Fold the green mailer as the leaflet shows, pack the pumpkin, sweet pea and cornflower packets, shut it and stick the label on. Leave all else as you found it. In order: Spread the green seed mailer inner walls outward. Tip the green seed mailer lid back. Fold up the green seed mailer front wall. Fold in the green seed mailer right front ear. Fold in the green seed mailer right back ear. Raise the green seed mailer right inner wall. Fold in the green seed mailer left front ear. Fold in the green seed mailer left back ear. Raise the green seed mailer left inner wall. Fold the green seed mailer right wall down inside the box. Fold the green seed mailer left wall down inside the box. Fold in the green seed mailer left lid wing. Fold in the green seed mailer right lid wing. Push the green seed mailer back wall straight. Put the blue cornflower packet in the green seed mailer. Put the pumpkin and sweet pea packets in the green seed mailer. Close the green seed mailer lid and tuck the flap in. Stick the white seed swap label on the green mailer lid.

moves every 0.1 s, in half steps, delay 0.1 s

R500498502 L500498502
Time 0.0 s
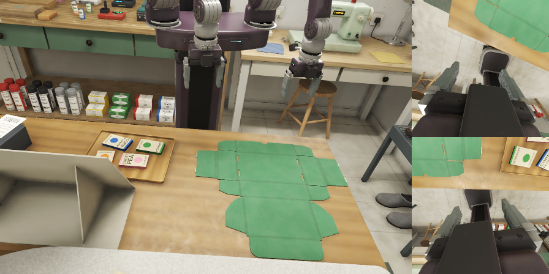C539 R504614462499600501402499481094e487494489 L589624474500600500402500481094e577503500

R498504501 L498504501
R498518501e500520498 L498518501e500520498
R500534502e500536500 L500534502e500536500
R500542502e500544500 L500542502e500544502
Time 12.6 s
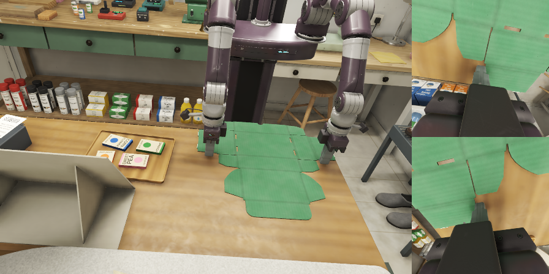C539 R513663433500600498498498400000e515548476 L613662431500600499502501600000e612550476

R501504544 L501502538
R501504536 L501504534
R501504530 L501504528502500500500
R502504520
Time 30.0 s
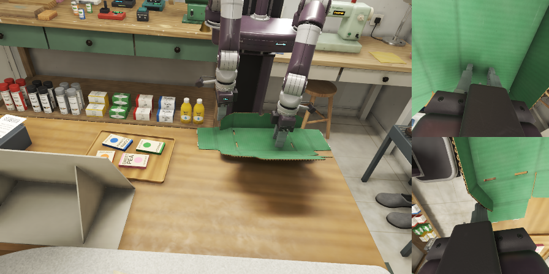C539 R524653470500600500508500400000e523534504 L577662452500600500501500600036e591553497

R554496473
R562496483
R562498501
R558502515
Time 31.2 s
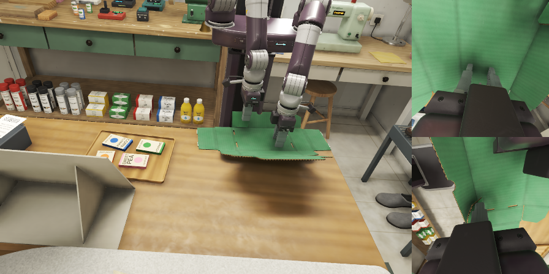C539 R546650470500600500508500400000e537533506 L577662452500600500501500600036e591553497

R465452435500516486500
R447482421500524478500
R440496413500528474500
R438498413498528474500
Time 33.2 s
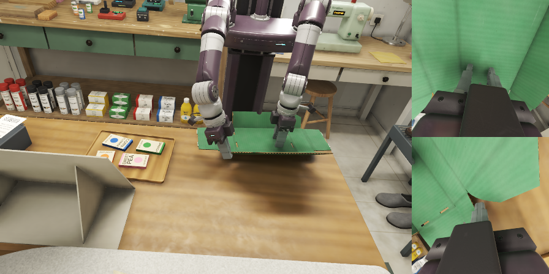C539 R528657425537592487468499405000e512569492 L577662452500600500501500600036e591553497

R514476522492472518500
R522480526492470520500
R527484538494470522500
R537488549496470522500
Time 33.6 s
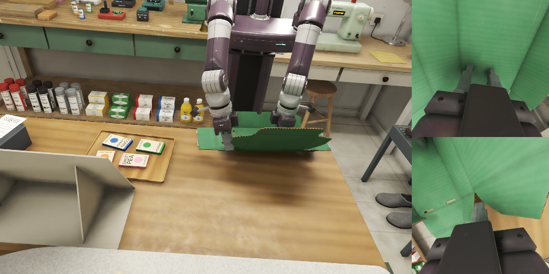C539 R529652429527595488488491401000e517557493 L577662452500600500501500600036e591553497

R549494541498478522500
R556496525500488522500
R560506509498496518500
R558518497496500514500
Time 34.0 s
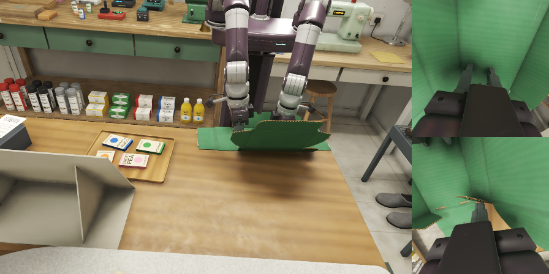C539 R538650437513598488506487401000e527548496 L577662452500600500501500600036e591553497

R544526491496502512500
R528526488494502510500
R518522490494500508500
R514518492496500506500
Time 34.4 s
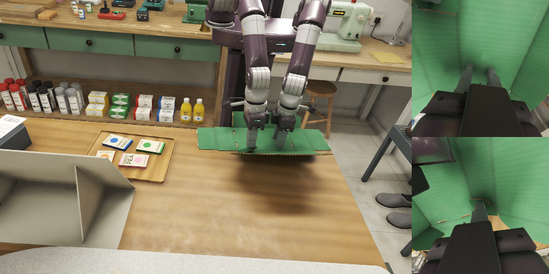C539 R548654435504599485507484401000e535552496 L577662452500600500501500600036e591553497

R506510494
hold
hold
hold
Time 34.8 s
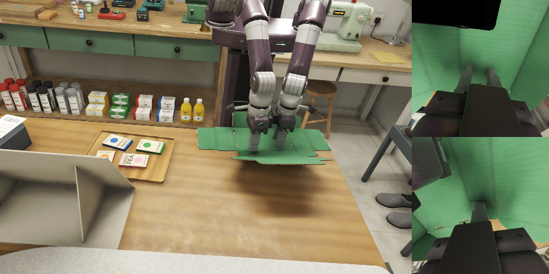C539 R549657434501599483507483402000e537555496 L577662452500600500501500600036e591553497

R502500500
hold
R502502500
hold
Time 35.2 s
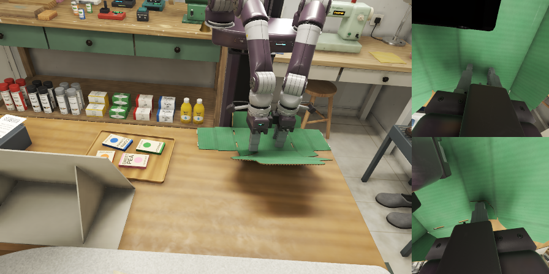C539 R549657434501599483507483402000e537555496 L577662452500600500501500600036e591553497

hold
hold
R502484504
R500464506
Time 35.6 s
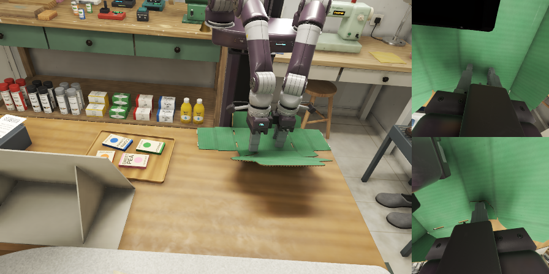C539 R549657434501598483507483402000e537555496 L577662452500600500501500600036e591553497

R494438508
R482426512502500500500
R450444505506500500500
R416472497510500502500
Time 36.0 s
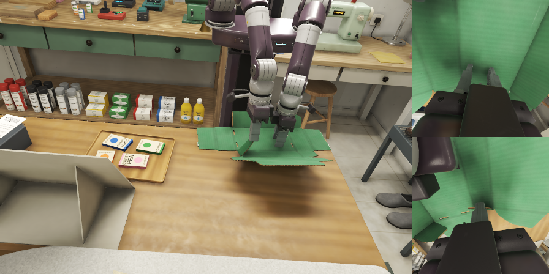C539 R548645436501599483507483402000e536545499 L577662452500600500501500600036e591553497

R398490490514500502500
R396500490514500502500
R402516492512500502500
R416534492510500502500
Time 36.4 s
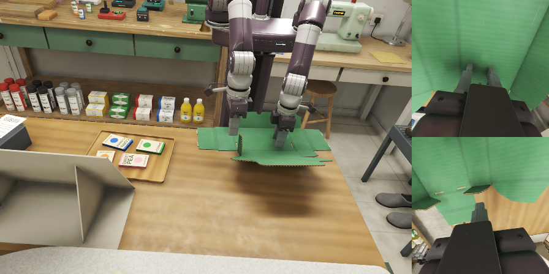C539 R528642435501600492507492401000e524545496 L577662452500600500501500600036e591553497

R448560493
R480580498
R498572500
R502554500
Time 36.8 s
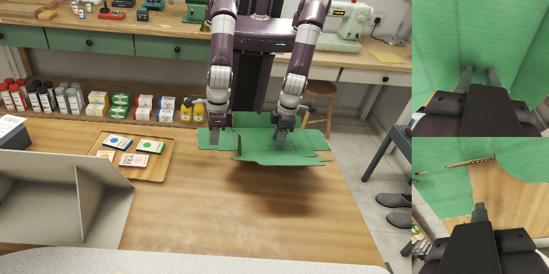C539 R515654434500600497508497400000e518557493 L577662452500600500501500600036e591553497

R502534502
R502522508500500500500
R500510514
R500502518
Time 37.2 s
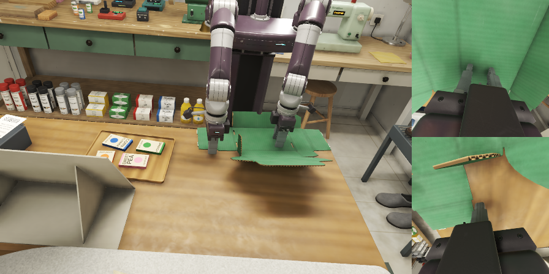C539 R515663434500600497508497400000e518564492 L577662452500600500501500600036e591553497

R500500520
R500502522
R500502524 L502520506500498500500
R500502524
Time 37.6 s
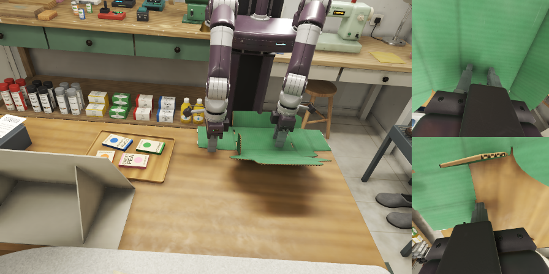C539 R515663438500600496507496400000e517560493 L577662453500600500501500600036e591552497

R502502524
R502502522
R502502514
R502502510
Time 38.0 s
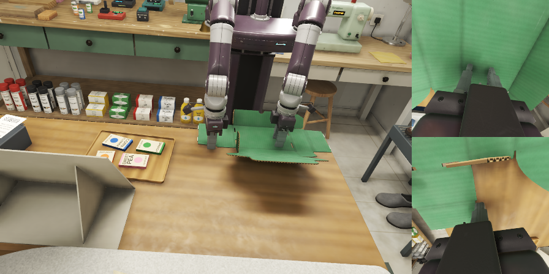C539 R515663441500600495507495400000e517557494 L577662453500600500501500600036e591553497

hold
hold
R500486502502502498500
R498468502504508496500
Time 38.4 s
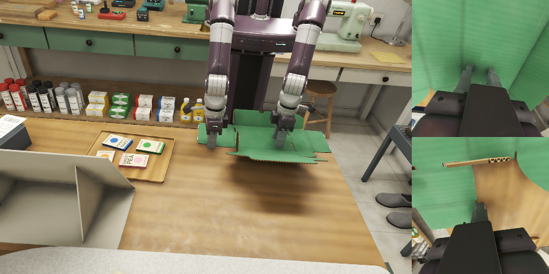C539 R515663442500600495507495400000e517557494 L577662453500600500501500600036e591552497

R490462512506518492500
R484464522508528488500
R482466526508534486500
R482468528508534486500
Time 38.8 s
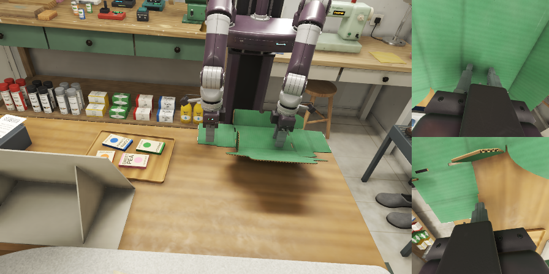C539 R513656444505600498494499400000e514551496 L577662453500600500501500600036e591553497

R484474526508534486500
R484480524508534484500
R484488524506534484500
R486496526508534486500
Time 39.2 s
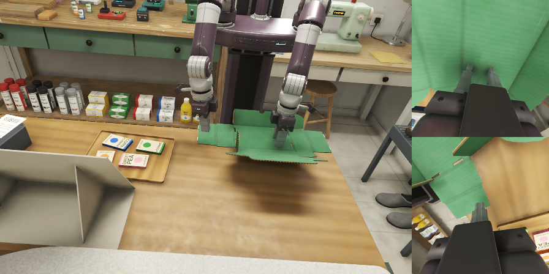C539 R509650450516599501469506405000e508545499 L577662453500600500501500600036e591553497

R488502524508534486500
R488506522508534486500
R486508522506534486500
R488510522506534484500
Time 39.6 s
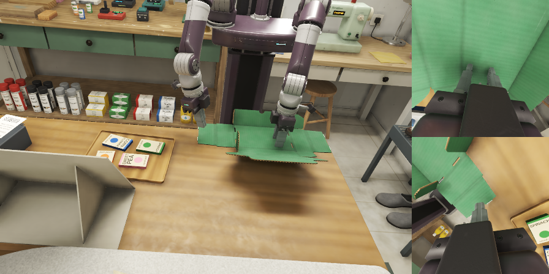C539 R506650456526596500446515417000e502543501 L577662453500600500501500600036e591553497

R488510522506534484500
R488510522508534486500
R488508522508534486500
R488508520506534486500
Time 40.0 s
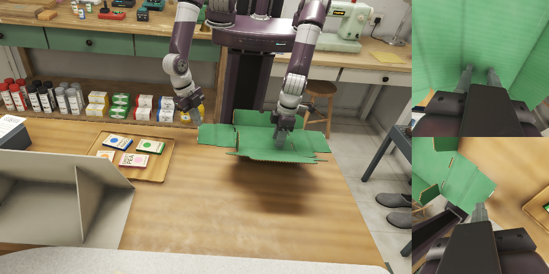C539 R503652461537593497429526435000e496544503 L577662453500600500501500600036e591553497

R486510520506534486500
R486510522508534484500
R486508522506534484500
R488508520506534486500
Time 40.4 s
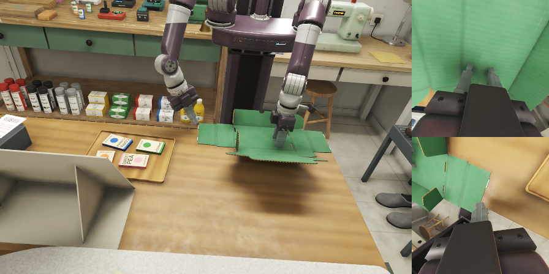C539 R500654465545589491418537457000e490545506 L577662453500600500501500600036e591553497

R486508520506534486500
R486510520508534486500
R488512520506532486500
R492518520506532486500
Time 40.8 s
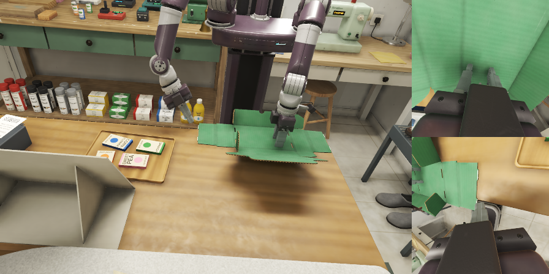C539 R496656470551584483414548481000e484547509 L577662453500600500501500600036e591553497

R506534516506526488500
R520548510504520492500
R532552505
R536546499
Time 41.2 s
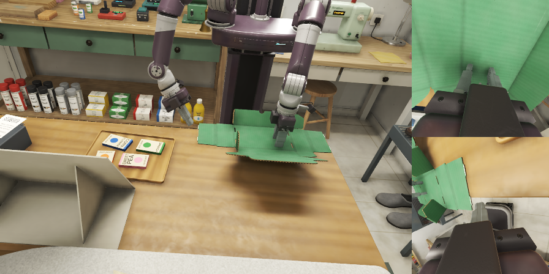C539 R497663474554580476417556500000e481553511 L577662453500600500501500600036e591553497

R532524499
R524498500
R514476498
R508464498
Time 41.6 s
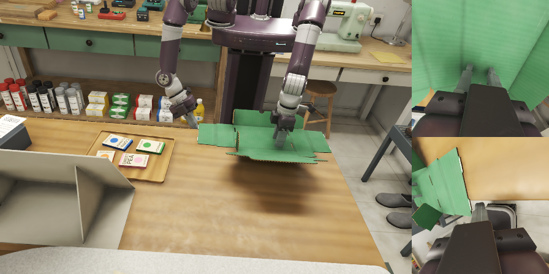C539 R504669474554581475417556501000e484557509 L577662453500600500501500600036e591553497

R510454500
R516448500
R526442498
R534436499
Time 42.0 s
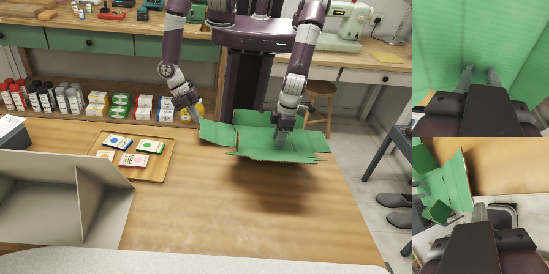C539 R505659474553581475417555501000e487548511 L577662453500600500501500600036e591553497

R542438499
R548444499
R556450499
R560456499
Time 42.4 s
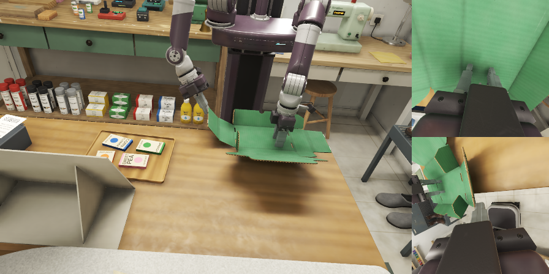C539 R513646474553581475417555501000e494535513 L577662453500600500501500600036e591553497

R562464499500500498500
R558468497
R530456499
R498442498502498500500
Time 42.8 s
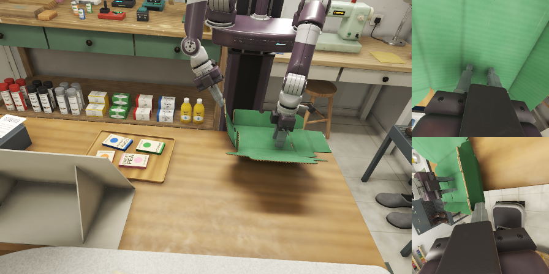C539 R525638474553581475417555501000e503528515 L577662453500600500501500600036e591553497

R496450490506498508500
R510468482510496520510
R530490477513496528507
R543506473515496532500
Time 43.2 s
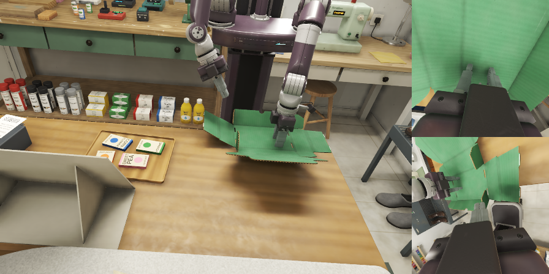C539 R526628472547585478413549502010e507519518 L577662453500600500501500600036e591553497

R547514471515496534500
R547514471515496534505
R547512471513496534500 L502512504
R544516473513496534507 L502504504
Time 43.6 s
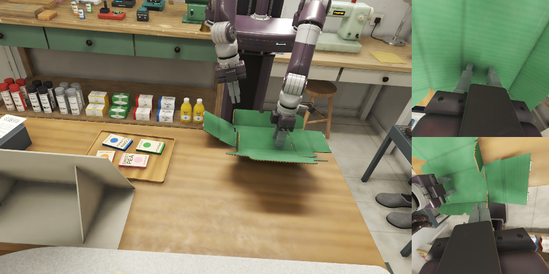C539 R535630466525596490403525503008e521518512 L577662453500600500501500600036e591553497

R542532475511498532500 L502494504
R536552483510500526517 L502478504500500500486
R526566492504500514500 L502448504
R516574500500500504500 L502424506498500500473
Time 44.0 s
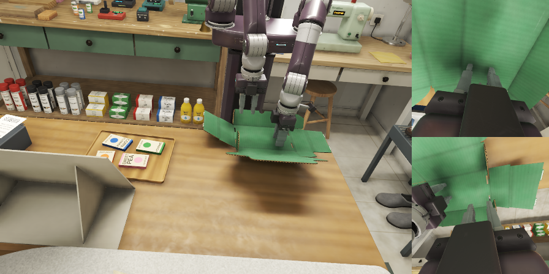C539 R544638460502600500400502502032e534527505 L578660453500600500501500600036e591550498

R510578504 L516418522
R508578504 L531428543502500500472
R506566502 L551458563
R504550502 L567486579502500500491
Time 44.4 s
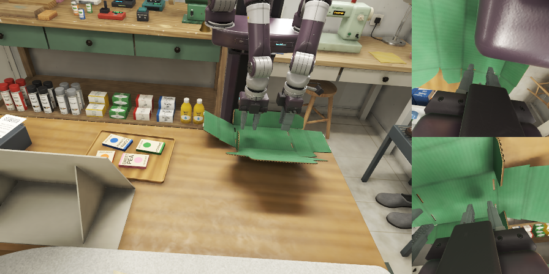C539 R548654459500600500400500501032e538540500 L581644457500600499501501600015e594535503

R502530502 L572498587
R500514504 L572500587502500498495
R500508502 L568500585
R498510502 L563500579
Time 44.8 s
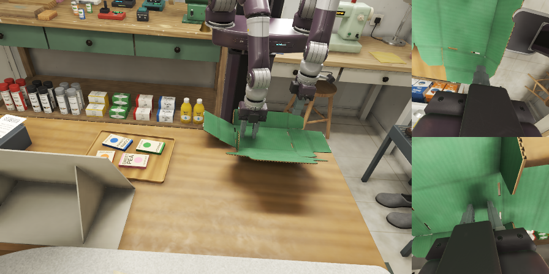C539 R548662460500600500400500501032e539546498 L595642474499600499501501600000e602524510

R498514502 L551500563
R498518502500500500500 L535502543
R498520502 L518502520
hold
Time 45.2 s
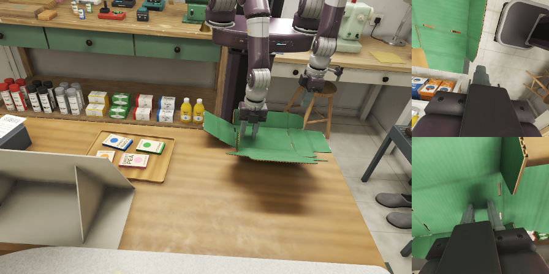C539 R548662460500600500400500501032e539547498 L606642488500600499501501600000e608520514

L500500500
L498500500
L498502500
L498518500
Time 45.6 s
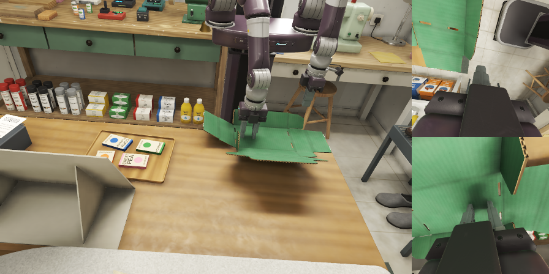C539 R548662460500600500400500501032e539547498 L607643489500600500501500600000e609520514

L498536502
L496550504
L496558502
L494550500
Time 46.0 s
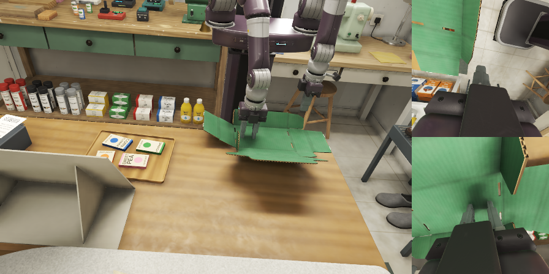C539 R548662460500600500400500501032e539547498 L606650490500600500501500600000e608526511

L494536496
L492514490
L490496484
L492488480
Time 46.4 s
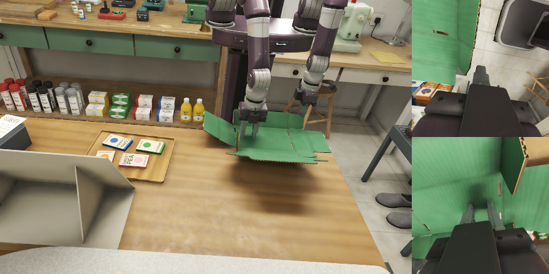C539 R548662460500600500400500501032e539547498 L605658489500600500501500600000e607533507

L494486480
L496484476
L497484472
L493484464
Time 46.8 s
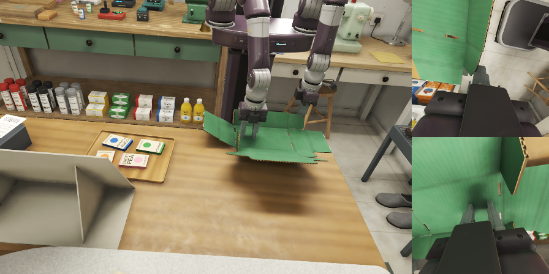C539 R548662460500600500400500501032e539547498 L604655485500600500501500600000e606531507

L485484460
L469486457
L457488459
L447490465
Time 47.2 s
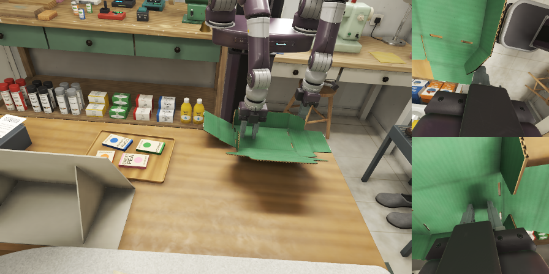C539 R548662460500600500400500501032e539547498 L601651477500600500501500600000e604531506

L440492475
L438498491
L440504507
L454512519
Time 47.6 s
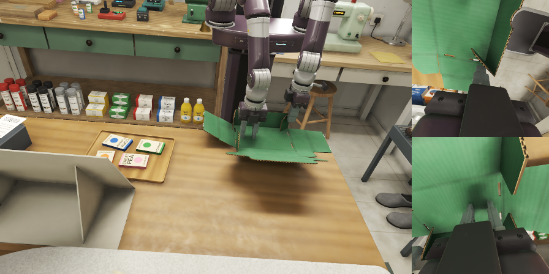C539 R548662460500600500400500501032e539547498 L589650471501600500501500600000e597533506

L470514523
L480514522
L486510518
L492490506
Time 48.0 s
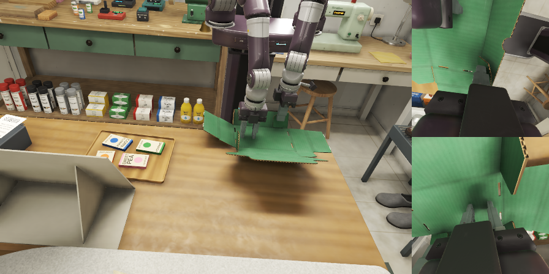C539 R548662460500600500400500501032e539547498 L581653476501600500501500600000e592534507

L498464492
L506442474500496504500
L517434458500492508500
L537454437500484514500
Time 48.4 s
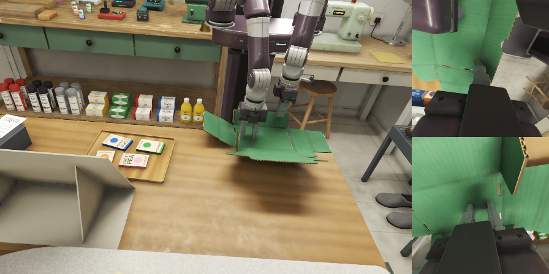C539 R548662460500600500400500501032e539547498 L581646474499600499500501600000e593529509

L555482421500478520500
L564496411498474524500
L566498411496472524500
L564498413496472524500
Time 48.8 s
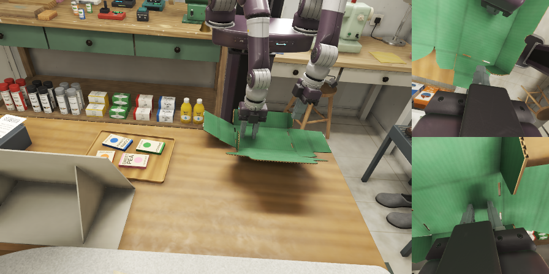C539 R548662460500600500400500501032e539547498 L592640459486599498484500599000e605530504

L564498413498472524500
L564502411498474524500
L560512413496476522500
L537544425496482516500
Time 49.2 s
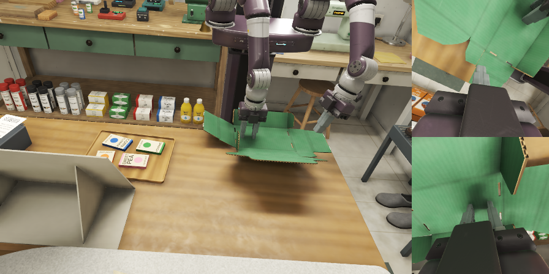C539 R548662460500600500400500501032e539547498 L606640440469595492465497594000e619540497

L513574440498488508500
L489586456498494504500
L471578467
L456552483
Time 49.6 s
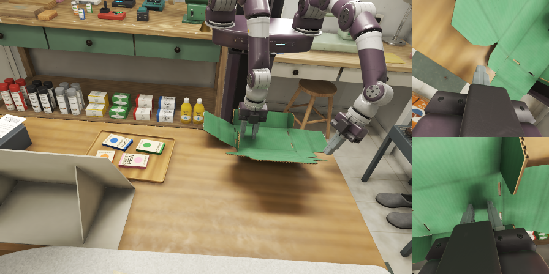C539 R548662460500600500400500501032e539547498 L610653427462592488457494590000e624562491

L452524497
L466508507
L484500516498500498500
L496488518496506498500
